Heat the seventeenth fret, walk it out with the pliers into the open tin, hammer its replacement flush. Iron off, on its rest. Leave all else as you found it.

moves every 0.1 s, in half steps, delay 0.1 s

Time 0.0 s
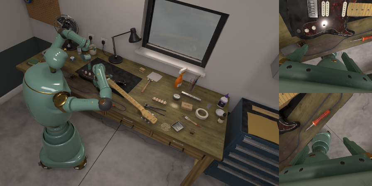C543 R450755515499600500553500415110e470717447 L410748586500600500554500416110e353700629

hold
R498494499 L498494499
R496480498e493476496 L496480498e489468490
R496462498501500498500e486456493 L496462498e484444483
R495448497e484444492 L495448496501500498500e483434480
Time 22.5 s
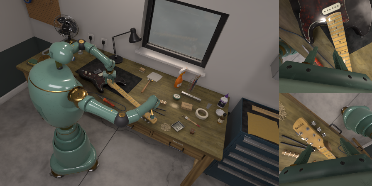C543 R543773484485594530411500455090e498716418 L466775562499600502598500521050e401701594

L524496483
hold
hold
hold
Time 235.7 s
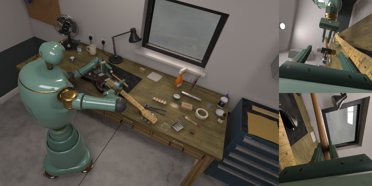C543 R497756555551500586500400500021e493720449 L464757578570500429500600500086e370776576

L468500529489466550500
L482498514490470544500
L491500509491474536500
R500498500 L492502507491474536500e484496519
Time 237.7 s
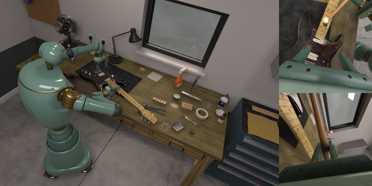C543 R488770547581500558500400501021e487747461 L445757589521597485442500418089e368734607

hold
hold
hold
L502500496
hold
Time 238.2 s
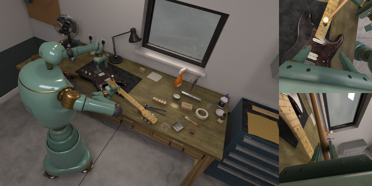C543 R488770547581500558500400501021e487747461 L444757589521597485442500418089e368734607

hold
hold
R494468508515498505500
R490440515530494508500e505486503
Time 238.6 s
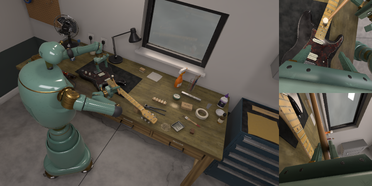C543 R488769547581500558500400500021e487747461 L445757589521597485442500418089e368735607

R489428517535492510500e506482505
R491456513526492506500
R506598492478496487500e494518499
R519706471441500471500e482540505
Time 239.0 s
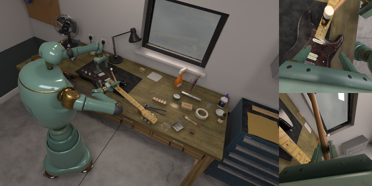C543 R487760550578492562505402481021e488745461 L445757589521597485442500418089e368735607

R505552489486500493500e496510498
R486352520544498524500e514468494
R494458504507500508500e506486496
R510644476457500479500e486532506
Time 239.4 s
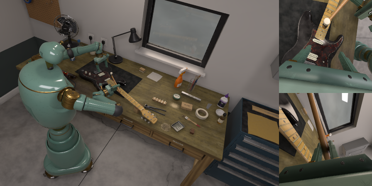C543 R487763550578494562505401485021e487746461 L445757589521597485442500419089e368735607

R504540491491500491500e496512500
R488332525550500525500e512468499
R486314533549506526500e510468512
R497442516513510509500e497504521
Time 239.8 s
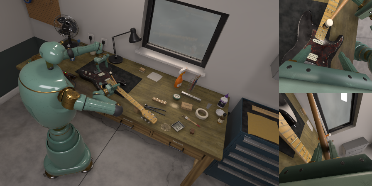C543 R487758551579493561507402480021e487746461 L445757589521597485442500419089e368734607

R513628486461508485500e488534507
R519722465434502476500e481546502
R504552487485500495500e496510498
R487350522544500519500e511470501
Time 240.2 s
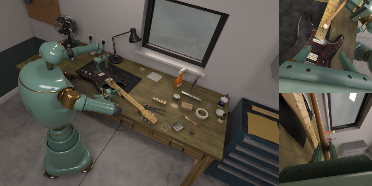C543 R490782548581501558497400505022e485750464 L445757589521597485442500418089e368735607

R494456508508500506500e503488499
R507644472457500483500e487530500
R505540489492500494500e498510499
R492328530553500524500e513468506
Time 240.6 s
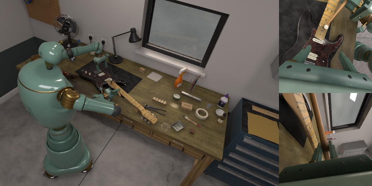C543 R489782548581501558497400505021e485750464 L445757589521597485442500418089e368735607

R492316539548506526500e508468520
R501446521508512511500e495500524
R510626485459508489500e486532506
R510720458432500480500e482544491
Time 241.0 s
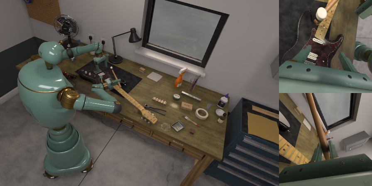C543 R489759554585499553509401485021e486747467 L444757589522597485442501418089e368735607

R503552486485498495500e496510494
R495348529546502516500e512470508
R496456509508502506500e505488503
R500648469453498486500e487530494 L497500501
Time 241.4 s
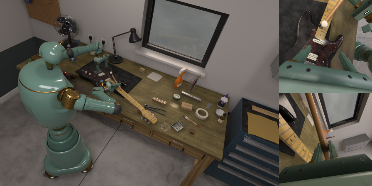C543 R489762553585501553507401490021e485748467 L445757589521597485442501419089e368734607

R503568481482498491500e496514494
R498380517539500512500e512474499
R494394504526492506500
R494500472496482489500
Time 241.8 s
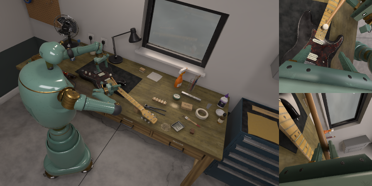C543 R489765552584501554506400493021e485749466 L445757589521597485442500419089e368735607

R500538469488486488500
R503518486
hold
R497498501500500500500
